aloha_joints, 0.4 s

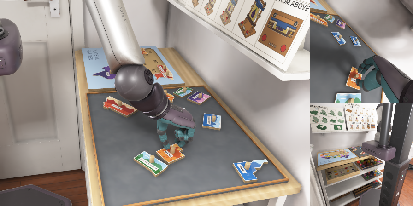R joints 42 57 -12 92 -91 -40 51, 479 -344 47, 5 1 -100, 100 8 5, 20, tips 15 29 124, 24 64 125, 6 65 125, -10 40 66, -22 39 60. Torso joints 720. Base. Camera 165 -879 511, 37 79 -49, 92 -39 6
[0.740, 1.000, -0.210, 1.614, -1.590, -0.702, 0.894, 0.21, 0.015, 0.029, 0.124, 0.024, 0.064, 0.125, 0.006, 0.065, 0.125, -0.010, 0.040, 0.066, -0.022, 0.039, 0.060, 0.720, 0.000, 0.000, 0.000]

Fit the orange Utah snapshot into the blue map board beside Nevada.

[0.737, 0.998, -0.208, 1.617, -1.586, -0.698, 0.892, 0.21, 0.015, 0.029, 0.124, 0.024, 0.064, 0.125, 0.006, 0.065, 0.125, -0.010, 0.040, 0.065, -0.021, 0.039, 0.060, 0.720, 0.000, 0.000, 0.000]
